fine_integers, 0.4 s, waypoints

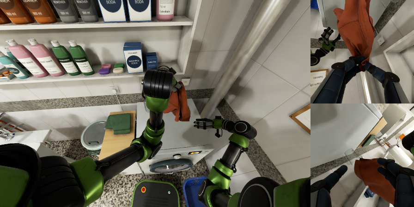R 495 -239 1088, 24 90 -37, -74 41 54, 70, tips 0 -44 146, 12 43 146, -12 43 147. L 522 -66 1361, 52 -52 -68, 83 48 28, 0, tips 0 8 143, 12 -2 146, -12 -2 146. Base. Head 5 48. Camera 112 5 1674, 66 6 -75, 9 -100 0
49542,-23890,108773,-7433,20419,12157,6960,0,-4390,14572,1151,4267,14649,-1151,4292,14661,52179,-6602,136132,12840,19386,-1974,0,0,812,14310,1151,-249,14579,-1151,-235,14639,0,0,0,857,8390

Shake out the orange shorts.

51059,-21820,110727,-6605,21731,12510,7039,0,-4472,14570,1151,4344,14676,-1151,4342,14661,52164,-6596,136166,12832,19375,-1981,0,0,-1907,12596,1151,2002,13215,-1152,2279,13120,0,-9,-1,853,8387
